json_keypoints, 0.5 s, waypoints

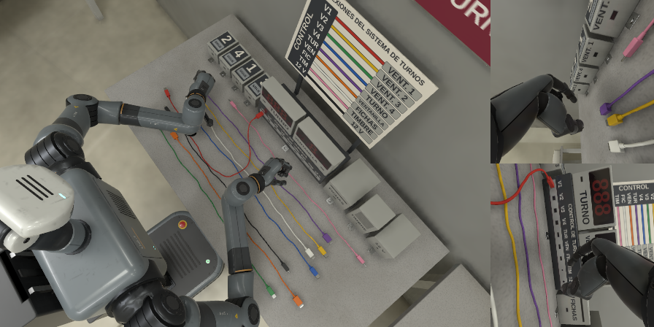R 584 -93 906, 53 -48 -70, 81 53 25, 23, tips 16 19 124, 26 73 125, 6 44 75, -13 40 67. L 553 390 908, 1 71 -71, -94 -23 -25, 23, tips 17 -19 123, 26 -73 125, 6 -44 75, -13 -41 67. Base. Camera 289 -247 1982, 18 24 -95, 80 -60 0
{"right": {"points": [520.8, -34.7, 989.1, 567.2, -104.1, 900.3, 601.6, -81.4, 910.8], "thumb": [16.4, 19.4, 123.9], "index": [25.9, 73.2, 124.8], "middle": [5.6, 43.6, 74.9], "ring": [-13.1, 40.0, 66.6]}, "left": {"points": [551.0, 305.6, 992.6, 532.6, 385.3, 902.2, 573.0, 395.3, 913.0], "thumb": [17.1, -18.9, 123.4], "index": [25.9, -72.7, 124.7], "middle": [5.6, -43.9, 75.0], "ring": [-13.1, -40.6, 66.8]}, "base": [0.0, 0.0, 0.000]}

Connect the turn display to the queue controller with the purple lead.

{"right": {"points": [559.2, -208.6, 988.4, 557.8, -290.9, 898.6, 598.8, -291.6, 908.5], "thumb": [16.5, 19.4, 124.0], "index": [25.8, 73.2, 124.8], "middle": [5.6, 43.7, 74.3], "ring": [-13.1, 40.0, 66.7]}, "left": {"points": [557.8, 290.3, 964.3, 539.5, 370.0, 873.9, 579.7, 379.9, 884.6], "thumb": [17.0, -18.3, 123.1], "index": [25.8, -72.5, 124.8], "middle": [5.6, -43.6, 74.6], "ring": [-13.0, -40.5, 66.1]}}
